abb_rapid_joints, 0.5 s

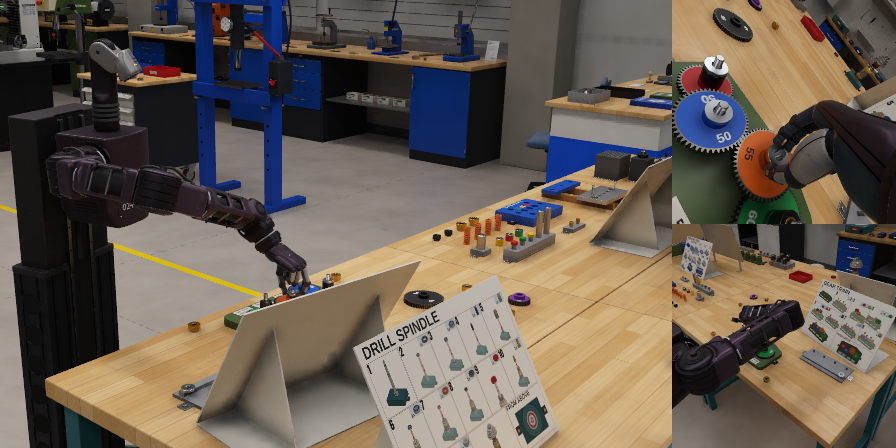R joints 95 20 -114 98 -130 60 -92, 548 15 938, 1 1 -100, 99 14 1, 22, tips 13 21 105, 20 56 106, 5 56 105, -9 36 47, -19 35 43. Torso joints 688. Base. Camera 1416 -1662 1671, -40 87 -29, 91 42 2
MoveAbsJ [94.9,19.7,-113.6,98.3,-129.7,59.6,-91.7], vmax, fine, tool0;
g_MoveTo 22.0;
Set_thumb [12.6,21.1,104.6];
Set_index [19.8,55.6,105.8];
Set_middle [4.6,55.8,105.3];
Set_ring [-8.9,35.7,46.7];
Set_little [-18.5,35.3,43.0];
Set_torso [688.4];
Set_base [0.0,0.0,0.0];

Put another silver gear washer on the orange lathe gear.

MoveAbsJ [94.1,19.5,-113.9,97.8,-130.6,59.3,-91.3], vmax, fine, tool0;
g_MoveTo 7.2;
Set_thumb [11.6,30.1,101.6];
Set_index [18.9,50.6,103.8];
Set_middle [5.5,51.3,104.2];
Set_ring [-9.1,35.9,46.3];
Set_little [-18.2,35.3,43.2];
Set_base [0.1,0.1,0.0];
